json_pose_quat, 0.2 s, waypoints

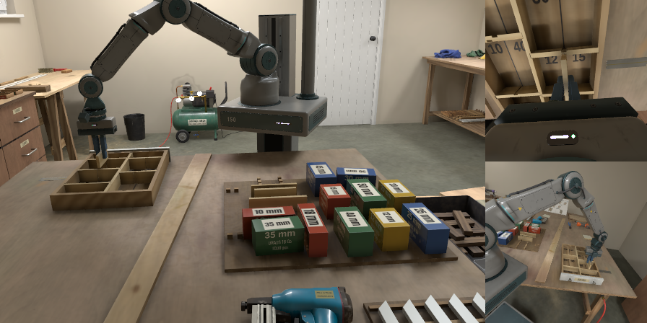R 536 -364 78, 0 0 -100, 45 -89 0, 8. Base. Camera 1479 575 485, -86 -39 -34, -41 91 -3
{"arm": {"position": [0.536, -0.364, 0.078], "rotation": [0.002, -0.972, -0.234, -0.001], "gripper": 0.008}, "base": [0.000, 0.000, 0.000]}

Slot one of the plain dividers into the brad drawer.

{"arm": {"position": [0.536, -0.364, 0.073], "gripper": 0.000}}
